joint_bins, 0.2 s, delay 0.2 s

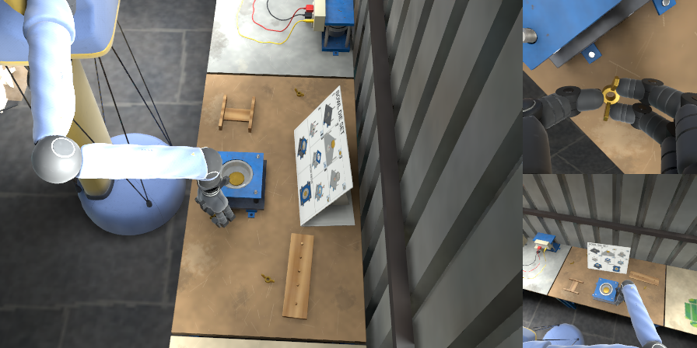R joints 74 83 -105 105 -60 -10 151, 520 -657 68, 1 -1 -100, 75 -66 1, 8, tips 0 -18 159, 15 15 160, -15 10 160. Torso joints 928. Base. Camera 677 -1592 1811, 0 54 -84, 100 -1 -1

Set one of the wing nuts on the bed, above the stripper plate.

130 128 132 133 122 128 91 0 128 128 128 128 128 128 128 128 128 128 128 128 128
